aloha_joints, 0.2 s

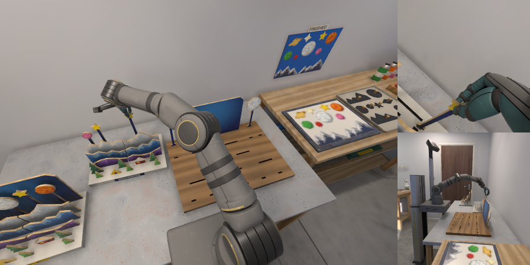R joints -6 55 43 55 -66 56 57, 640 247 233, 2 1 -100, 100 -6 2, 1, tips 12 32 105, 18 46 105, 3 47 105. Torso joints 590. Base. Head -18 49. Camera 15 135 760, 62 -20 -75, -31 -95 0
[-0.110, 0.957, 0.756, 0.965, -1.146, 0.972, 0.992, 0.02, 0.012, 0.032, 0.105, 0.018, 0.046, 0.105, 0.003, 0.047, 0.105, 0.590, 0.000, 0.000, 0.000, -0.314, 0.855]

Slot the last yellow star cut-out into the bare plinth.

[-0.093, 0.907, 0.737, 1.068, -1.165, 0.935, 1.090, 0.00, 0.014, 0.045, 0.100, 0.017, 0.037, 0.102, 0.004, 0.044, 0.104, 0.590, 0.000, 0.000, 0.000, -0.314, 0.854]
